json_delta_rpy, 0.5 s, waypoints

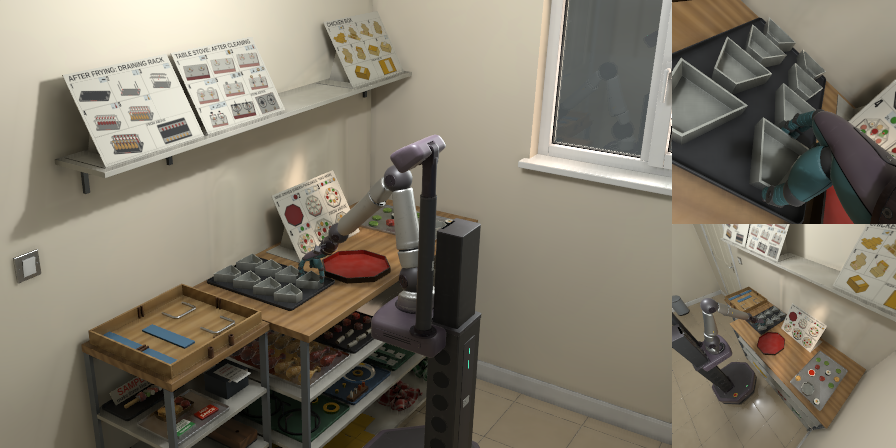R 524 -15 41, 0 0 -100, 100 2 0, 75, tips 15 3 125, 24 93 126, 6 94 125, -10 40 63, -21 39 57. Base. Camera -1193 2254 1406, 54 -76 -37, -82 -58 0

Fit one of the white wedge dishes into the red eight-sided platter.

{"arm": {"position": {"x": 2.6, "y": -40.2, "z": 55.3}, "rotation": {"roll": 0.3, "pitch": 0.3, "yaw": 10.3}, "grip": 0.63, "thumb": {"thumb_x": 0.9, "thumb_y": 21.6, "thumb_z": -0.6}, "index": {"index_x": -1.4, "index_y": -12.8, "index_z": -0.1}, "middle": {"middle_x": -0.1, "middle_y": -11.7, "middle_z": -0.8}, "ring": {"ring_x": 0.1, "ring_y": -0.1, "ring_z": -4.9}, "little": {"little_x": 0.2, "little_y": 0.1, "little_z": -3.8}}, "base": {"forward": 0.1, "left": 0.0, "turn_left": 0.0}}
